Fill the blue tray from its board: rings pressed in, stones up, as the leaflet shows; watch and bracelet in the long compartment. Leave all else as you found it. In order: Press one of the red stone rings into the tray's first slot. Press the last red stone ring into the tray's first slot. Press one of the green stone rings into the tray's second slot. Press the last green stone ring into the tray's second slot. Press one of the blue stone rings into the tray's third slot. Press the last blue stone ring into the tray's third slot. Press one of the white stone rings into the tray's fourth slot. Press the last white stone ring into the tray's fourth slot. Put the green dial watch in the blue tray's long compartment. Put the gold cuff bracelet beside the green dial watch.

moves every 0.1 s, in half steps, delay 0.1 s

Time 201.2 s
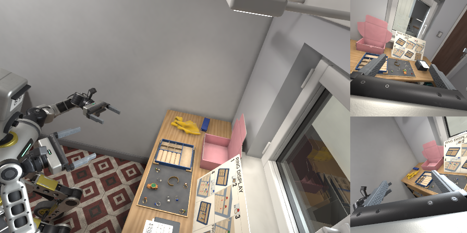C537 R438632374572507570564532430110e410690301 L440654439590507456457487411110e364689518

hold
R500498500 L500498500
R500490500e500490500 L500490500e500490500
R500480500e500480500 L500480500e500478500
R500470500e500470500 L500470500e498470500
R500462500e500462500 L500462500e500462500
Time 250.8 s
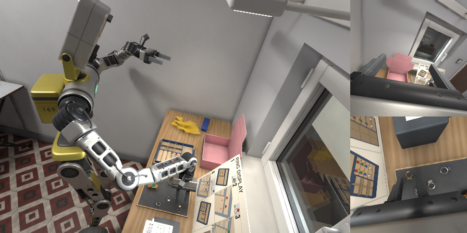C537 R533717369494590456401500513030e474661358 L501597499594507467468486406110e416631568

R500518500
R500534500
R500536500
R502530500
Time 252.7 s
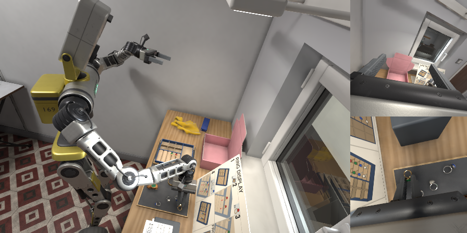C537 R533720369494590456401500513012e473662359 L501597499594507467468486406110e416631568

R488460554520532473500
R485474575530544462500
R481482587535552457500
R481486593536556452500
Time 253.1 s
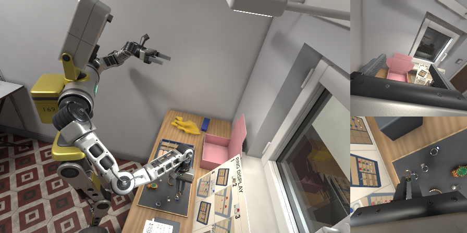C537 R531710381505595470408517537012e469664356 L501597499594507467468486406110e416631568

R481490595536556452500
R481494595536556452500
R481502595536556452500
R481506595536556451500
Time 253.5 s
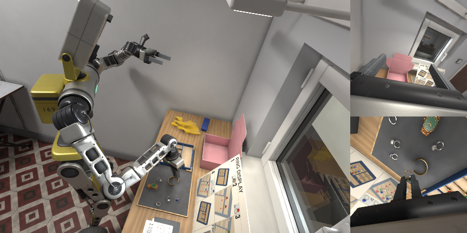C537 R527708402532594489442529576012e460675359 L501597499594507467468486406110e416631568

R481510595538554450500
R481514595536554452500
R483516586533550455500
R486514573528544461500
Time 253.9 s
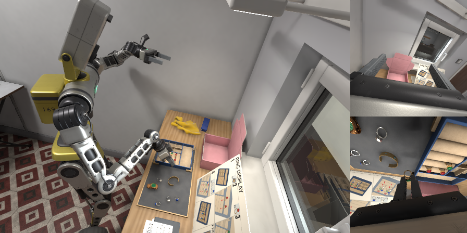C537 R523710423561579493489517598012e447687372 L501597499594507467468487406110e416631568

R490510552520530473500
R493506532512518483500
R497504513506508490500
R499502504
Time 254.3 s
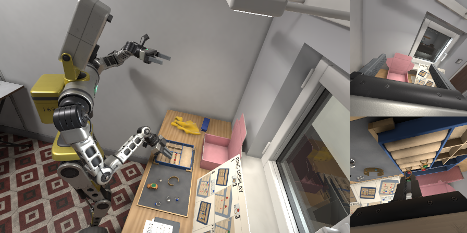C537 R521712435575565487516501599012e439691384 L501597499594507467468486406110e416631568

hold
hold
R500512498500502502500
R499524496
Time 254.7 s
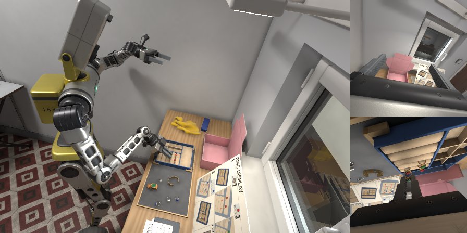C537 R521712436576564487517500599012e439691385 L501597499594507467468486406110e416631568

R500526498
R500522500
R500522500
R500524500500500500510
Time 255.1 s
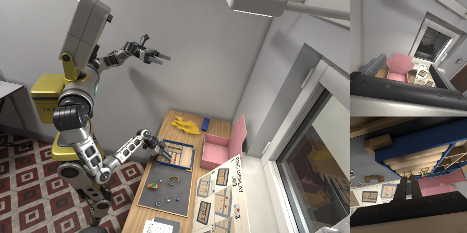C537 R521718435575564486518500598012e438691385 L501597499594507467468486406110e416631568

R500514500
R500502500
R500496500
R500496500
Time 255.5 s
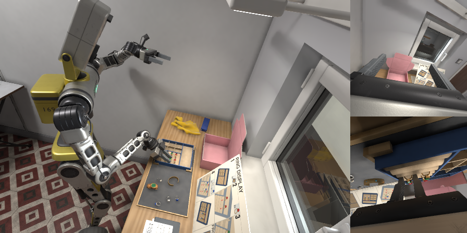C537 R521720435575565486518500598022e437692385 L501597499594507467468486406110e416631568

hold
R500498500
hold
hold
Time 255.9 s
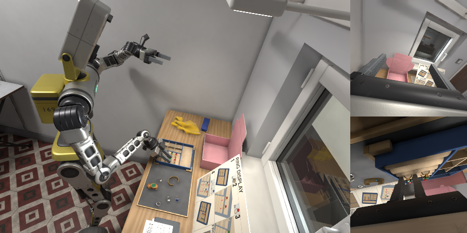C537 R521719435575565486518500598022e437692385 L501597499594507467468486406110e416631568

R500480500
R499460496e509496494
R496458482500496500500
R493468463500492500500
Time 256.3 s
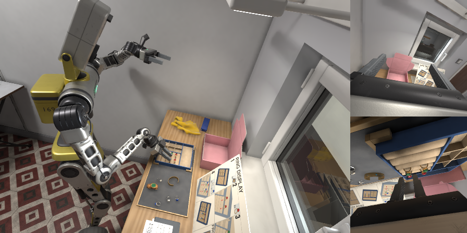C537 R520714435575564487517500598022e438691384 L501597499594507467468486406110e416631568

R487480435500486500500
R481490412500480500496
R478496398500478500500e466464364
R479500392500476500500
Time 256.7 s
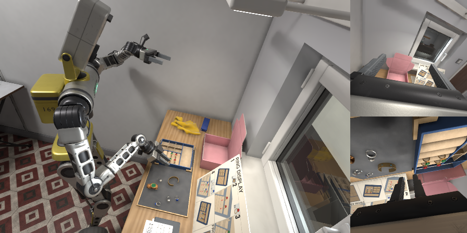C537 R517710419576565496505500600022e434689368 L501597499594507466468486406110e415631568

R478506390500476500500
R476512391500476500500
R476516391500476500500
R479518392500476500500e478372398
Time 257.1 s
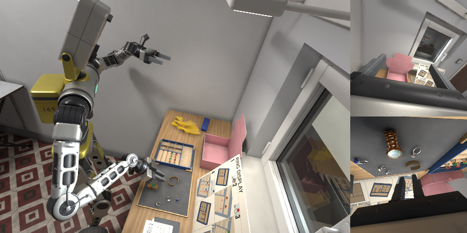C537 R511712394576565511486500599018e425672336 L501597499594507466468486406110e415631568

R481520400500478500500e487382427
R482520416500482500500e489408453
R486516442500486500500e490442476
R491510463498492500500e493470489
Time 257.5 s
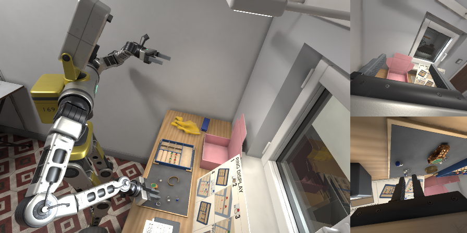C537 R507716374573565522471499596018e420647319 L501597499594507467468486406110e416631568

R498506482e497490497
R501502494500500498500e498498499
Re498500500
hold
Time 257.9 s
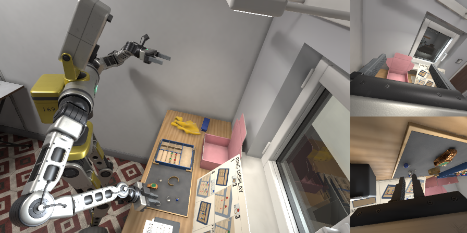C537 R506717371573564524469500595018e420643318 L501597499594507467468486406110e416631568

R498504500
R498518500
R500532502
R500534502
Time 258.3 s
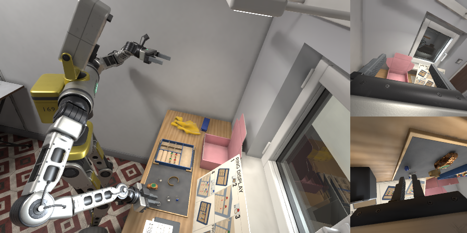C537 R506719371573564524469500595018e419645318 L501597499594507467468486406110e415631568

R500530500
R500520500
R500512500
hold
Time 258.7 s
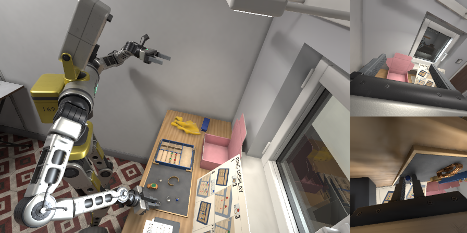C537 R506725371573564524469500595018e418651321 L501597499594507467468486406110e415631568

hold
R498504500500500502482
hold
hold
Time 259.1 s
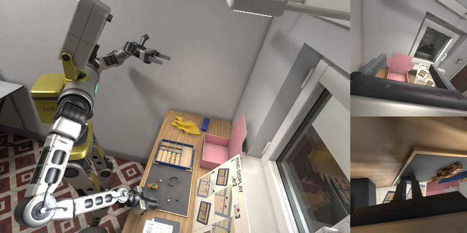C537 R506725371573564524469500595012e417651321 L501597499594507467468486406110e415631568

hold
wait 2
R500472498
R500442500498498500500
R501434512492490500500
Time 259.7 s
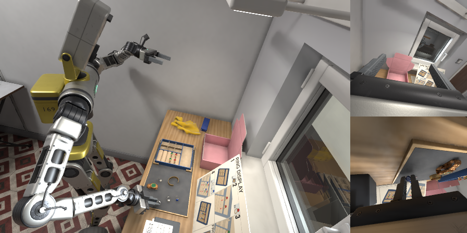C537 R506721371573564524468500595012e418649320 L501597499594507467468487406110e415631568

R502446526484480500500
R507464546473466498500
R507480558462454497500e554488504
R508486562458448496500e531524511
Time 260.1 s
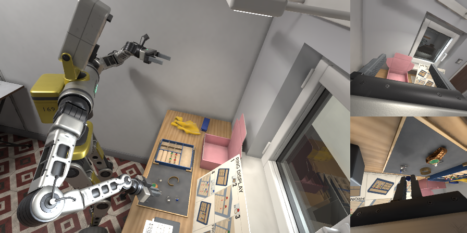C537 R507711378568568527450516585012e429635316 L501597499594507467468486406110e415631568

R505490565458446497500e526542516
R506490568458444496500
R509490572454442496500
R509492574452440495500
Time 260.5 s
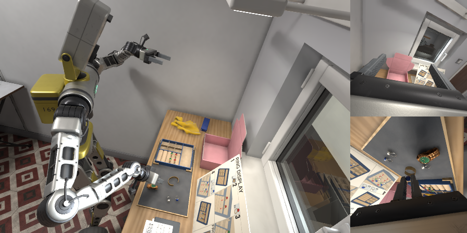C537 R508708393558576529423540549012e436643320 L501597499594507467468486406110e416631568

R508494576452438495500
R508498576452440495500
R509500574452440497500
R509502572452440497500
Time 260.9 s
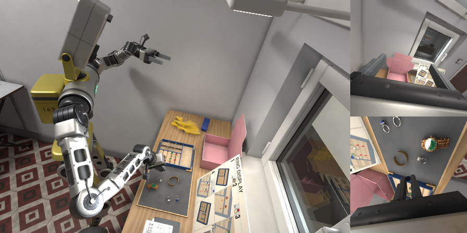C537 R510708410547585524414550493012e449657331 L501597499594507467468487406110e416631568

R509504574454440495500
R509508574454440495500
R509510572452440495500
R507512574452440495500
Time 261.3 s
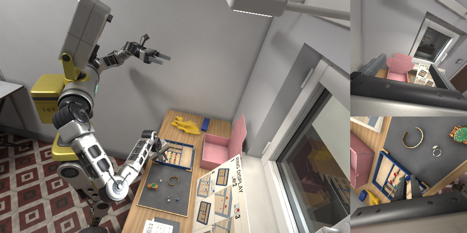C537 R512709426541590512431539439012e465664349 L501597499594507467468487406110e416631568

R507512574452442497500
R508512568456446496500
R506512560462450497500
R505510546470462497500
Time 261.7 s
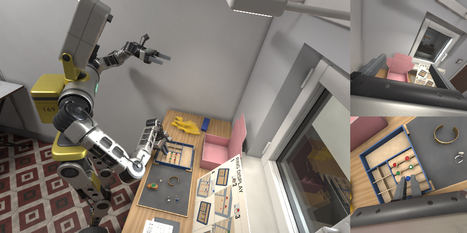C537 R514712442542591497467512406012e477663370 L501597499594507467468486406110e416631568

R503506530481476498500
R501502514492488500500
hold
R500500502
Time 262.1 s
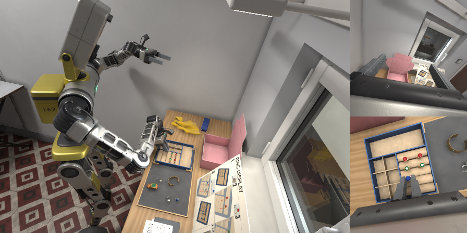C537 R515713447543590492482500402012e480661380 L501597499594507467468486406110e416631568

hold
hold
R500508500
R500520500
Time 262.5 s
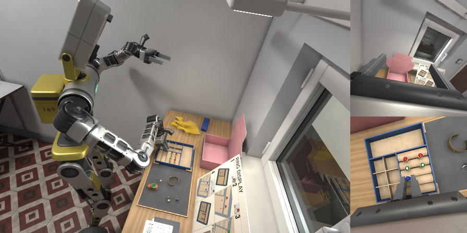C537 R515713448543590492482500402012e480661380 L501597499594507467468486406110e416631568

R500524500
R500522500
R500522500
R500522500
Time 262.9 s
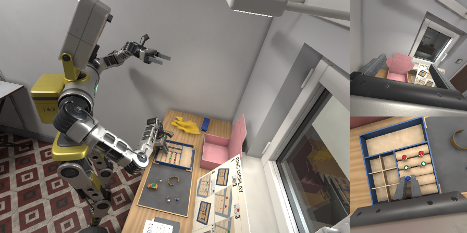C537 R515718448543590492482500402012e479663381 L501597499594507467468486406110e416631568

R500518498
R500510500500500500510
R498508499
R500502500
